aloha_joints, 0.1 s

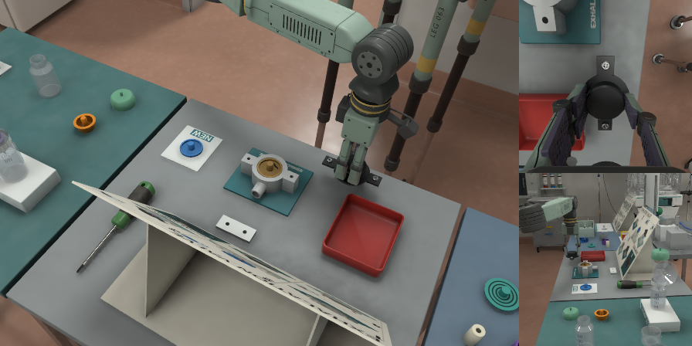R joints 21 99 -84 117 -79 91 -13, 560 267 66, 0 0 -100, -94 -33 0, 48. Torso joints 618. Camera 1087 562 734, -44 -46 -77, -74 68 2
[0.367, 1.731, -1.462, 2.046, -1.374, 1.593, -0.220, 0.40, 0.618]

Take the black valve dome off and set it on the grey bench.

[0.359, 1.719, -1.483, 2.057, -1.395, 1.575, -0.205, 0.32, 0.618]
